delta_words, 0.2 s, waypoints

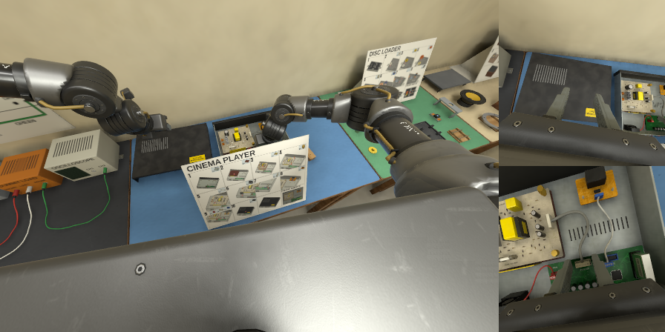R 71 658 475, -9 94 33, 96 0 27, 37. L -323 465 409, -9 82 57, 99 0 17, 46. Base. Camera 701, 0 88 48, 100 0 0

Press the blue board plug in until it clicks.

R down 1 tipaway 0 L down 1 away 1 B500500500
